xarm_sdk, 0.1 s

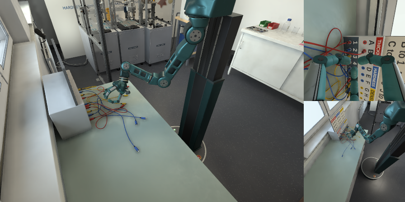R 591 -135 134, 90 18 -40, 43 -47 77, 21, tips 0 -19 137, 16 9 137, -16 9 137. Base. Camera 753 685 792, -40 -65 -64, -86 50 2
arm.set_servo_cartesian([590.8, -134.7, 134.3, 117.3, -30.2, 86.6])
arm.set_gripper_position(119)
arm.move_thumb(0.0, -18.7, 136.5)
arm.move_index(15.9, 9.2, 136.9)
arm.move_middle(-16.3, 9.4, 136.5)
base.move(0.0, 0.0, 0.0)

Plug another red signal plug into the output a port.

arm.set_servo_cartesian([586.1, -133.8, 128.6, 117.1, -15.1, 103.3])
arm.move_thumb(0.0, -19.0, 136.9)
arm.move_index(15.6, 9.4, 136.9)
arm.move_middle(-16.8, 9.8, 136.3)
